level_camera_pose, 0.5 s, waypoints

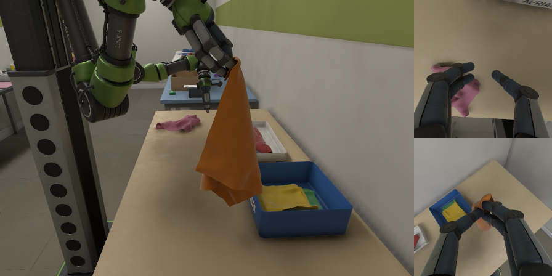R 37 72 493, 54 77 -34, -53 0 -85, 0, tips 0 -7 145, 12 6 147, -12 4 147. L 2 393 1259, 9 100 0, 5 0 -100, 30, tips 0 24 145, 12 -23 146, -12 -23 146. Base. Camera 524, 0 40 91, 100 0 0
R509518373554577466447500415000t500500500i500500500m500500500 L500598565509600500505500400030t500500500i500500500m500500500 B500500500

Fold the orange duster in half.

R509518374t500528482i500476487m500477487 L500598565510600500505500400030m500499500 B467585501
